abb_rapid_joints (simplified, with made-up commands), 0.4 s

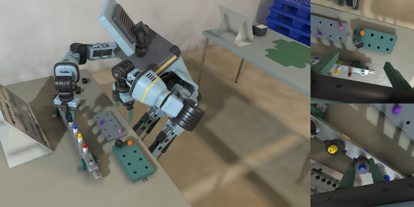R joints 132 -1 -94 64 -79 90 -163, 559 52 106, -1 1 -100, -75 67 1, 33. L joints 159 63 -92 120 120 -107 62, 381 290 257, 0 1 -100, 0 100 1, 110. Torso joints 323. Base. Camera 783 1100 994, -46 -65 -60, -85 52 8
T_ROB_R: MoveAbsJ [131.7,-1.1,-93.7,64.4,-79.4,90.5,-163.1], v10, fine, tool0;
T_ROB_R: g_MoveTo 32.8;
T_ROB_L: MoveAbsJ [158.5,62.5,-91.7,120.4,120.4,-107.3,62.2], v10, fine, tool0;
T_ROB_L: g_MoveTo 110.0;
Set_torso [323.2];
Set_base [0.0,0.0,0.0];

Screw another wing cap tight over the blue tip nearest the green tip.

T_ROB_R: MoveAbsJ [131.4,-1.2,-93.9,64.5,-79.6,90.2,-162.9], v20, fine, tool0;
T_ROB_R: g_MoveTo 26.1;
Set_base [-0.1,0.2,0.0];
